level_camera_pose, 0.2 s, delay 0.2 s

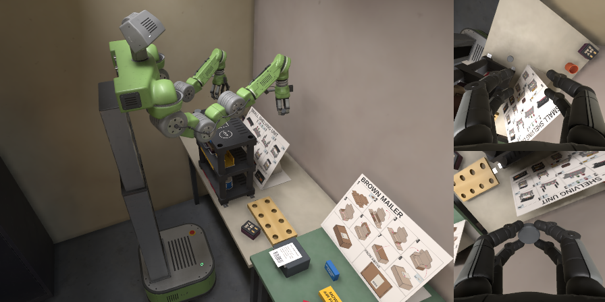R 261 830 1376, 11 99 4, -3 -4 100, 16, tips 19 -16 146, 18 16 146, -18 16 146, -18 -17 146. L -66 933 1733, 0 100 0, 61 0 79, 55, tips 18 36 147, 18 -35 147, -18 -35 146, -18 36 147. Base. Camera 2022, -2 62 78, 100 3 0
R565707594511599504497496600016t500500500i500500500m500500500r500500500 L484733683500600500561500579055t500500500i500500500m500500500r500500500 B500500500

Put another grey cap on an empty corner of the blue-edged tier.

R565708594511599504497497600001t500508497i502488495m502487495r502512496 L483733683500600500561500579056 B424592386
